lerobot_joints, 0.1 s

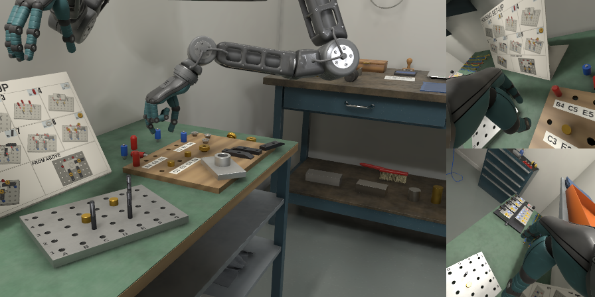R joints 47 7 -38 89 12 -93 37, 634 -48 370, 0 0 -100, 100 0 0, 96, tips 15 -12 123, 21 106 124, 4 106 125, -13 107 122. L joints 2 29 -56 123 7 -63 19, 308 -5 140, 0 0 -100, -71 70 0, 19, tips 15 -23 124, 16 -70 125, 6 -43 74, -10 -41 66. Torso joints 552. Base. Camera 1303 565 471, -88 -35 -32, -38 93 1
{"right_j1.pos": 47.4, "right_j2.pos": 7.2, "right_j3.pos": -37.5, "right_j4.pos": 89.0, "right_j5.pos": 12.1, "right_j6.pos": -92.9, "right_j7.pos": 37.1, "right_grip.pos": 100, "right_thumb_x.pos": 14.9, "right_thumb_y.pos": -12.0, "right_thumb_z.pos": 123.1, "right_index_x.pos": 21.1, "right_index_y.pos": 105.7, "right_index_z.pos": 124.2, "right_middle_x.pos": 4.0, "right_middle_y.pos": 106.3, "right_middle_z.pos": 125.3, "right_ring_x.pos": -12.5, "right_ring_y.pos": 106.7, "right_ring_z.pos": 121.6, "left_j1.pos": 2.3, "left_j2.pos": 29.3, "left_j3.pos": -55.7, "left_j4.pos": 122.8, "left_j5.pos": 6.7, "left_j6.pos": -63.2, "left_j7.pos": 19.0, "left_grip.pos": 19, "left_thumb_x.pos": 15.2, "left_thumb_y.pos": -23.1, "left_thumb_z.pos": 124.2, "left_index_x.pos": 15.6, "left_index_y.pos": -70.3, "left_index_z.pos": 125.3, "left_middle_x.pos": 6.1, "left_middle_y.pos": -43.2, "left_middle_z.pos": 74.3, "left_ring_x.pos": -9.9, "left_ring_y.pos": -40.6, "left_ring_z.pos": 65.8, "t1.pos": 551.9, "forward.pos": 0.0, "left.pos": 0.0, "turn_left.pos": 0.0}

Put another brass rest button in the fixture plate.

{"right_j1.pos": 47.4, "right_j2.pos": 7.2, "right_j3.pos": -37.6, "right_j4.pos": 89.0, "right_j5.pos": 12.0, "right_j6.pos": -92.9, "right_j7.pos": 37.1, "right_grip.pos": 100, "right_thumb_x.pos": 14.9, "right_thumb_y.pos": -12.0, "right_thumb_z.pos": 123.1, "right_index_x.pos": 21.1, "right_index_y.pos": 105.6, "right_index_z.pos": 124.3, "right_middle_x.pos": 3.9, "right_middle_y.pos": 106.3, "right_middle_z.pos": 125.3, "right_ring_x.pos": -12.6, "right_ring_y.pos": 106.7, "right_ring_z.pos": 121.6, "left_j1.pos": -7.9, "left_j2.pos": 29.1, "left_j3.pos": -58.0, "left_j4.pos": 129.0, "left_j5.pos": -8.6, "left_j6.pos": -66.9, "left_j7.pos": 27.8, "left_grip.pos": 19, "left_thumb_x.pos": 15.3, "left_thumb_y.pos": -23.2, "left_thumb_z.pos": 124.2, "left_index_x.pos": 15.5, "left_index_y.pos": -70.2, "left_index_z.pos": 125.3, "left_middle_x.pos": 5.7, "left_middle_y.pos": -43.3, "left_middle_z.pos": 74.0, "left_ring_x.pos": -9.9, "left_ring_y.pos": -40.6, "left_ring_z.pos": 65.9, "t1.pos": 552.0, "forward.pos": 0.0, "left.pos": 0.0, "turn_left.pos": 0.0}
